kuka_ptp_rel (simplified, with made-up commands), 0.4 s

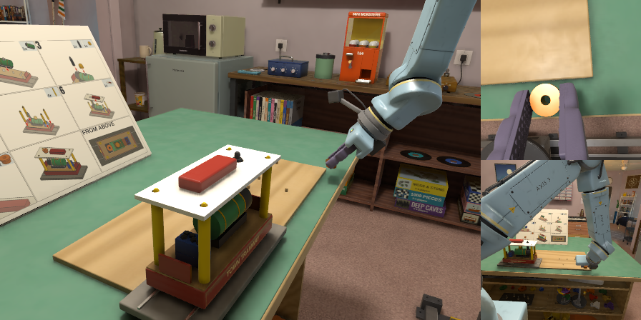R joints 51 46 -4 117 -71 -42 -140, 449 -350 46, 63 7 -78, 10 -99 0, 24. Torso joints 505. Camera 326 352 295, 40 -84 -36, -89 -45 4

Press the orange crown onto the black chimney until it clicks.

PTP_REL {A1 -4.10, A2 -7.82, A3 0.40, A4 2.38, A5 -14.93, A6 -3.48, A7 8.92}
GRIP(16.0)
